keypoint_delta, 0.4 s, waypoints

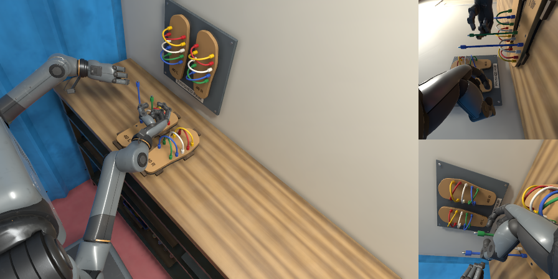R -106 604 657, -36 -28 89, 84 33 44, 16, tips 17 24 108, 26 69 109, 6 44 75, -13 41 66. L -241 647 832, 53 51 67, -85 30 44, 8, tips 17 -29 107, 25 -64 109, 6 -44 75, -13 -40 66. Base. Camera 779, 12 75 65, 99 -15 0

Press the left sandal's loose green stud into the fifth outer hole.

R501500497496498499504501503t500500500i500500500m500500500r500500500 L500500500t500500500i500500500m500500500r500500500 B500500500
